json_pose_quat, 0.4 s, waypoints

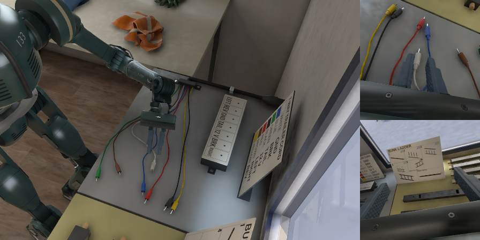R 369 -453 433, 89 30 -34, 28 -96 -9, 110. L 481 131 54, 29 -75 -60, -93 -36 1, 21. Base. Camera 806 -364 919, -28 58 -77, 87 48 4
{"right": {"position": [0.369, -0.453, 0.433], "rotation": [0.120, -0.813, -0.090, -0.563], "gripper": 0.110}, "left": {"position": [0.481, 0.131, 0.054], "rotation": [0.256, 0.738, -0.504, 0.368], "gripper": 0.021}, "base": [0.000, 0.000, 0.000]}

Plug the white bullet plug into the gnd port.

{"left": {"position": [0.491, 0.109, 0.014], "rotation": [0.263, 0.729, -0.517, 0.363]}}
